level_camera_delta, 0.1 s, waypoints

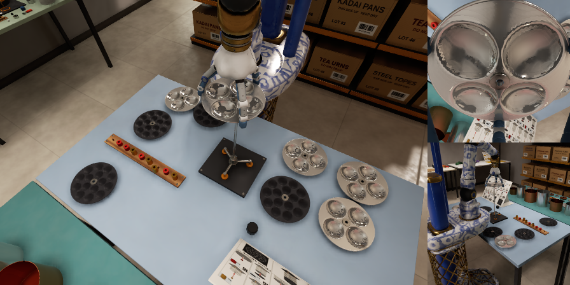R 37 400 420, 0 100 1, 96 1 -30, 142, tips 0 -84 144, 75 44 143, -73 43 144. Base. Camera 1515, -2 82 58, 100 3 0

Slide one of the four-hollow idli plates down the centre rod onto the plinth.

R512514492499499500497t500508503i492495503m508495504 B500500500
